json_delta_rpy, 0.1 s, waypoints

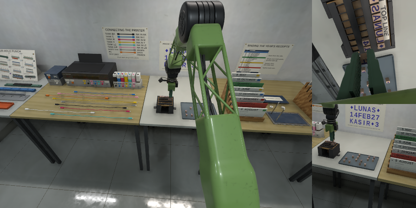R 914 156 123, -1 -1 -100, 100 0 -1, 13. Base. Camera 25 201 794, 76 5 -64, 7 -100 0

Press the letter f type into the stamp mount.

{"arm": {"position": {"x": 4.8, "y": 19.3, "z": -5.5}, "rotation": {"roll": 0.2, "pitch": -0.5, "yaw": 0.6}, "grip": 0.00}, "base": {"forward": 0.0, "left": -0.7, "turn_left": 0.0}}
